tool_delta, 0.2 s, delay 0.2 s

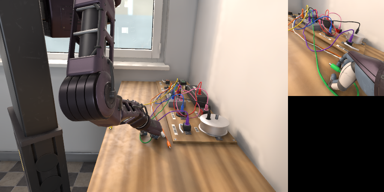R 38 422 658, -12 90 41, 96 0 27, 13, tips 14 22 90, 14 57 91, 5 37 58, -8 34 51, -18 33 46. Base. Camera 420, 1 36 93, 100 -3 0

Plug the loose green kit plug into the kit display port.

R500500501500501500487t501514494i503486494m500499501r500500501l500500502
